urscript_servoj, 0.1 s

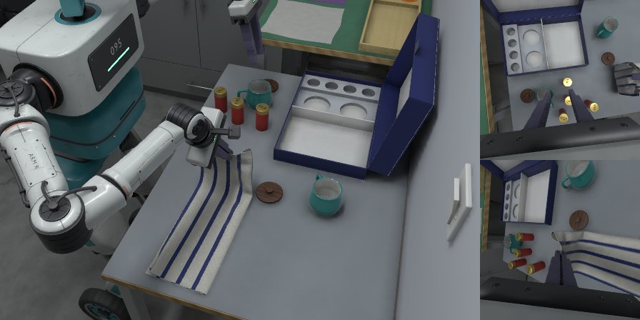R joints 83 44 -84 118 -92 61 76, 419 -23 128, 12 53 -84, -2 -84 -53, 3. L joints 111 72 -88 124 -81 92 54, 403 283 227, 24 -8 -97, 0 -100 8, 46. Torso joints 314. Base. Camera 717 -773 945, -23 65 -72, 95 32 -1
servoj([1.4405, 0.7669, -1.4631, 2.0598, -1.6063, 1.0572, 1.3288]) # right
rq_move(250) # right
servoj([1.9350, 1.2537, -1.5439, 2.1728, -1.4126, 1.6012, 0.9442]) # left
rq_move(163) # left
set_torso([0.314])
set_base([0.000, 0.000, 0.0000])

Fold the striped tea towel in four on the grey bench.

servoj([1.3931, 0.9907, -1.4129, 2.0917, -1.4059, 0.9535, 1.0729]) # right
rq_move(253) # right
servoj([1.9299, 1.1792, -1.5433, 2.1781, -1.4111, 1.5945, 1.0221]) # left
set_torso([0.313])
